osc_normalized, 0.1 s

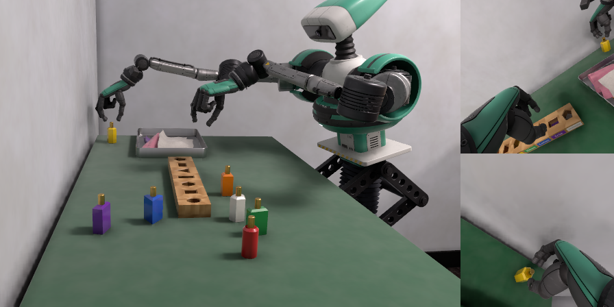R 784 -368 93, -1 0 -100, 97 -22 -1, 30, tips 15 24 124, 24 69 126, 6 70 125, -10 40 66, -22 39 59. L 582 55 156, 26 -6 -96, -96 12 -26, 14, tips 15 -26 124, 15 -67 125, 6 -43 74, -10 -40 66, -22 -39 60. Base. Camera 960 1235 370, -36 -90 -24, -93 36 5

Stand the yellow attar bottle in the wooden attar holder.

[0.000, 0.001, -0.028, 0.000, 0.000, 0.000, 0.50, 0.003, 0.038, -0.009, -0.003, -0.015, -0.006, 0.000, -0.012, -0.006, 0.000, 0.000, 0.000, -0.001, 0.000, -0.007, 0.000, 0.000, 0.000, 0.000, 0.000, 0.000, 0.70, 0.000, 0.000, 0.000, 0.000, 0.000, 0.000, 0.000, 0.000, 0.000, 0.000, 0.000, 0.000, 0.000, 0.000, 0.000, 0.000, 0.000, 0.000]
